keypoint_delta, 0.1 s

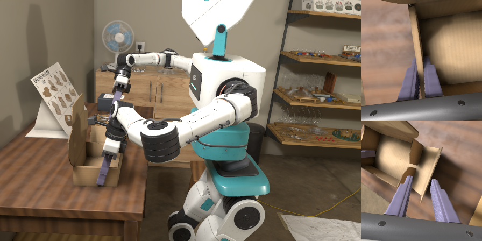R -249 462 1277, -11 84 -52, -28 48 83, 36. L -222 577 965, -25 97 -3, -9 0 100, 9. Base. Camera 604, 3 33 94, 100 -9 0

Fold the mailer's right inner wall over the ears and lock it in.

R503507524481489490494500499 L499512499504502497504502506 B500500500
